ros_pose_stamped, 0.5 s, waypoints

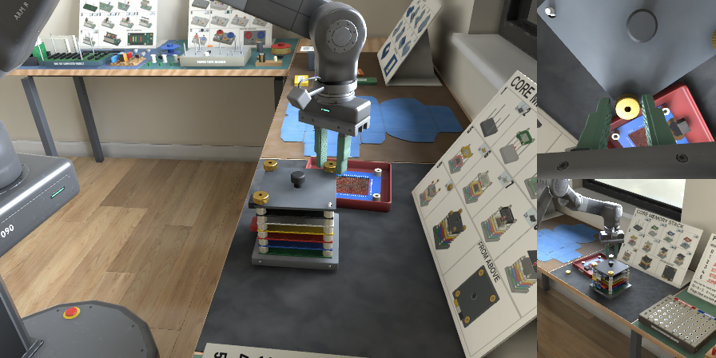R 699 152 881, 0 0 -100, -91 41 0, 31. Base. Camera 789 -516 1241, -26 83 -50, 96 27 -4
pose: {position: {x: 0.6986, y: 0.1517, z: 0.8810}, orientation: {x: 0.542, y: -0.841, z: 0.000, w: 0.002}}
gripper: {position: 0.0306}
base: {forward: 0.0000, left: 0.0000, turn_left: 0.000}

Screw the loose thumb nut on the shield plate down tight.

pose: {position: {x: 0.6986, y: 0.1519, z: 0.8805}, orientation: {x: 0.918, y: -0.397, z: 0.000, w: -0.001}}
